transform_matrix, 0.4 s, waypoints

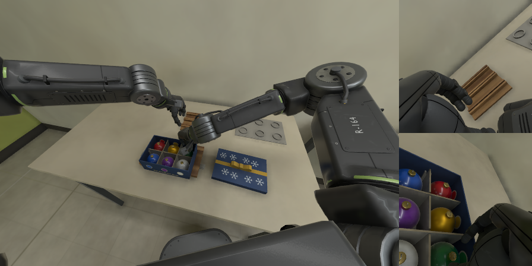R 458 -19 78, 0 0 -100, 87 50 1, 18, tips 13 18 105, 13 61 105, 5 36 62, -8 34 56, -18 33 50. L 509 -7 194, -4 -7 -100, -89 46 0, 41, tips 26 -11 104, 20 -64 105, 5 -64 105, -8 -34 56, -18 -33 50. Base. Camera 132 -14 526, 65 -12 -75, -18 -98 0
right matrix: -0.501 0.865 0.004 0.458 0.865 0.501 0.005 -0.019 0.002 0.005 -1.000 0.078; gripper: 0.018; thumb: 0.013 0.018 0.105; index: 0.013 0.061 0.105; middle: 0.005 0.036 0.062; ring: -0.008 0.034 0.056; little: -0.018 0.033 0.050
left matrix: -0.462 -0.886 -0.037 0.509 -0.883 0.464 -0.066 -0.007 0.076 0.002 -0.997 0.194; gripper: 0.041; thumb: 0.026 -0.011 0.104; index: 0.020 -0.064 0.105; middle: 0.005 -0.064 0.105; ring: -0.008 -0.034 0.056; little: -0.018 -0.033 0.050
base: 0.000 0.000 0.000

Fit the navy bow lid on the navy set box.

right matrix: -0.625 0.781 -0.008 0.479 0.781 0.625 -0.010 -0.072 -0.003 -0.012 -1.000 0.147; thumb: 0.013 0.017 0.104; index: 0.013 0.060 0.105; middle: 0.005 0.037 0.062; ring: -0.008 0.033 0.055; little: -0.017 0.032 0.050
left matrix: -0.464 -0.886 -0.002 0.534 -0.886 0.464 -0.018 0.046 0.017 -0.006 -1.000 0.223; gripper: 0.038; thumb: 0.013 -0.014 0.104; little: -0.017 -0.033 0.050
